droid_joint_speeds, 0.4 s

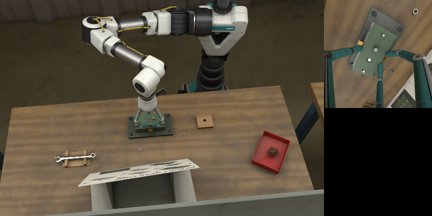R joints 131 69 -110 127 104 -92 50, 494 -318 68, 3 0 -100, 99 10 3, 51, tips 0 -49 199, 19 15 198, -15 16 197. Torso joints 247. Base. Camera 1268 -207 1423, -53 -4 -85, -4 100 -2

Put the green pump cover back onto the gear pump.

[-0.02, -0.01, -0.01, -0.01, 0.00, 0.00, 0.00, 0.80, 0.000, 0.000, 0.000, 0.000, 0.000, 0.000, 0.000, 0.000, 0.000, 0.000, 0.000, 0.000, 0.000]
